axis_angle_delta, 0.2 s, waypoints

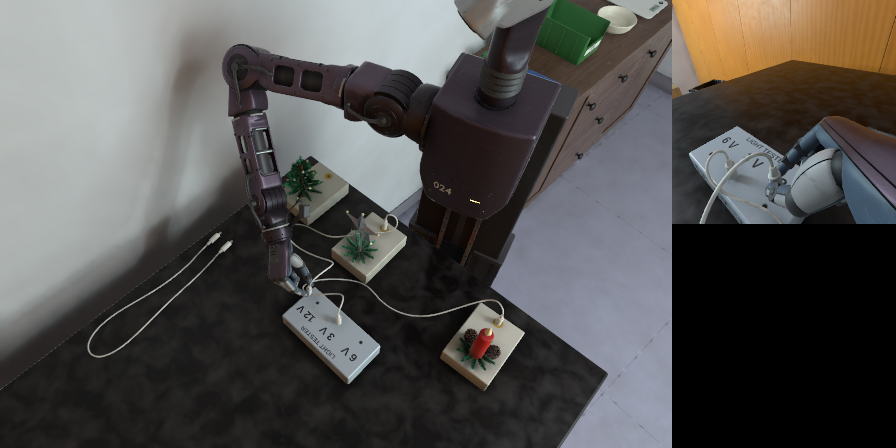R 318 -216 1100, -8 66 -75, 99 12 0, 1, tips 13 30 103, 13 52 105, 5 37 56, -9 35 50, -18 34 46. Base. Camera 735 93 2071, -50 -28 -82, -50 87 0

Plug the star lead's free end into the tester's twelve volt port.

position: 0.0 0.0 0.0; gripper: 0.0; thumb: 0.0 0.2 -0.1; index: 0.0 -0.3 -0.1; middle: 0.0 0.0 0.0; ring: 0.0 0.0 -0.1; little: 0.0 0.0 0.0
base: 0.0 0.0 0.0
